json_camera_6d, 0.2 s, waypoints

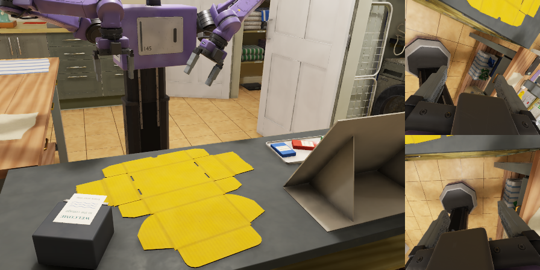R -287 -194 1092, -3 91 42, -89 17 -43, 94. L -14 -209 1188, -49 86 15, -71 -30 -63, 94. Base. Camera 521, 3 -91 -42
{"right": {"position": [-0.287, -0.194, 1.092], "rotation": [0.461, 0.383, -0.801, -0.887, 0.170, -0.429], "gripper": 0.094}, "left": {"position": [-0.014, -0.209, 1.188], "rotation": [0.500, 0.417, -0.759, -0.714, -0.297, -0.634], "gripper": 0.094}, "base": [0.000, 0.000, 0.000]}

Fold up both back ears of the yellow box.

{"right": {"position": [-0.287, -0.194, 1.092], "rotation": [0.461, 0.383, -0.801, -0.887, 0.169, -0.429], "gripper": 0.094}, "left": {"position": [0.059, -0.184, 1.214], "rotation": [0.586, 0.330, -0.740, -0.783, -0.002, -0.622], "gripper": 0.094}, "base": [0.000, 0.000, 0.000]}
